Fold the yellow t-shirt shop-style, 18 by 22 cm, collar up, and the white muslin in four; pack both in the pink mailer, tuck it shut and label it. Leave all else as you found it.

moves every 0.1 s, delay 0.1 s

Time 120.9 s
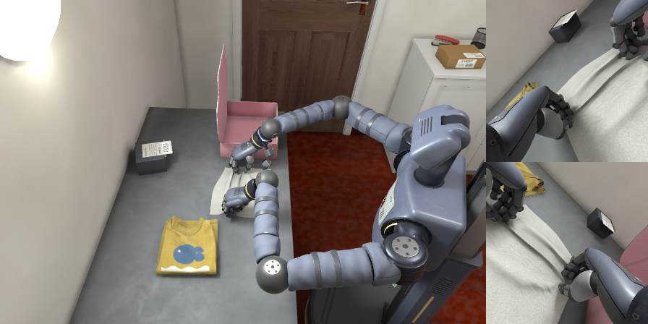C545 R498765501500600500400500491014t515532624i521561625m504561625r488563621l473564609e594717541 L494766453501600500597499476001t516458621i521442623m504441623r487442622l472440610e519722366

R500505500t500502500i500499500m500499500r500494500l500494500 L500504500t501491497i500504499m500502500r500502500l500502500
R500506500t501510498i500495499m500497499
Rt502517496i500492498m500495499 Lt500496499i500502500r500502500
Rt502516495i500492498 Lt500499500i500501500
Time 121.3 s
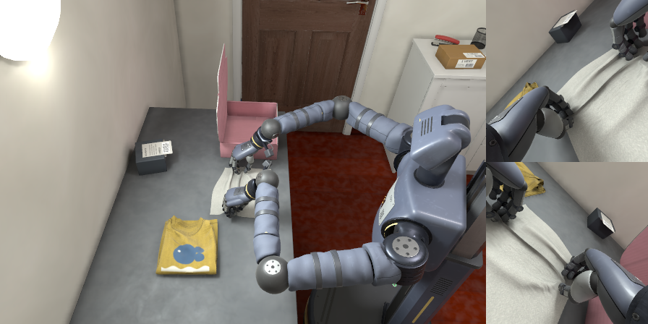C545 R498765501500600500400500491012t515534623i521560625m504561625r487559622l472560609e594717541 L494766453500600500597500476000t516458621i521443624m504442624r487443622l472441610e519722366

Rm500497499r500499500l500499500 Lt500494498i500503499m500501500l500501500
R500506501t501508497i499495499m500497500r500498500l500498500 Lt501491497i500505499m500502500
Rt501508497 Lt501490496
Rt501509497i499494499r500498500 Li500506498m500502499r500501500
Ri500493498m500498499r500498500l500498500 Lt501489496i499507498m500502499l501502500
R500507501t501510496m500498499
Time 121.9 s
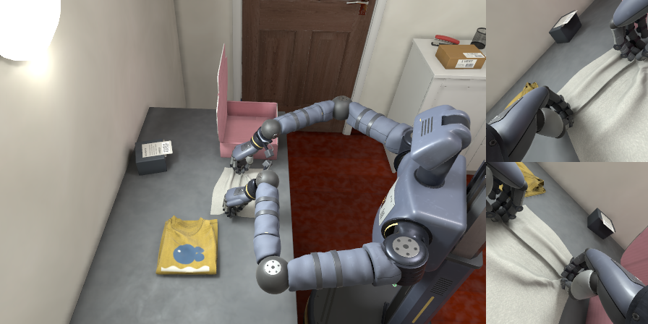C545 R498766501499600500400499491000t516543622i520556624m504556624r488555622l472557609e594718541 L494765453500600500597500476000t516457622i521443624m504444624r487445622l472443610e519722366

Rt501511496i500493498m500497499r500498500l500498500 Lr500501500
L499505500m500502500
Lr500501500
Ri500492497
Rl500499500 Lt501488496i500508498r500501500
Rt501512495 Ll500501500
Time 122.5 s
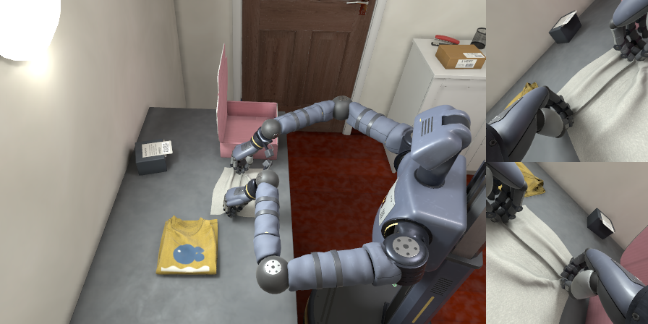C545 R498765501499600500400499491000t516543622i521556625m504555624r488553622l472554609e594718541 L494765453500600501597500476000t516457623i521443625m504445624r487447622l473445610e519722366

Lt501488495m501502499
Lt501487495i500509497m501503499r500501500
Ll500501500
R500505501 L499503500
R500502500 L500500500r500501500
R501499500 L500497500
R501494500 L500492500
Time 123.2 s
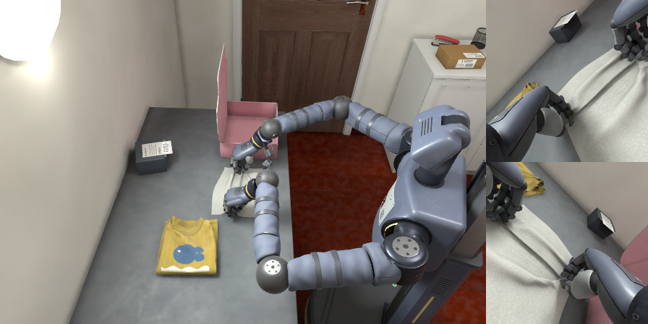C545 R498765501500600500400500491000t516543622i522556625m504555624r488553622l472554609e594718541 L494765453501600500597499476000t517457623i522443625m505446624r487448622l473446610e519722366

R501490500500501500500 L501489500
R501487500500501501500r500499500 L501488500500500501500
R502488500 L501488500500500502500
R502488500500500502500t501511496 L502487500500500502500
